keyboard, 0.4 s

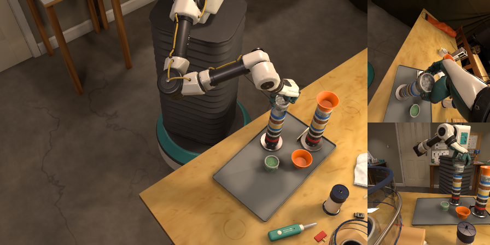R 312 1238 967, 0 100 0, 92 0 38, 49, tips 15 14 124, 24 79 125, 6 79 125, -10 43 56, -22 42 51. Base. Camera 2257, -3 82 58, 100 3 0

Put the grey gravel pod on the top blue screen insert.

> a2 f2 s3 x15
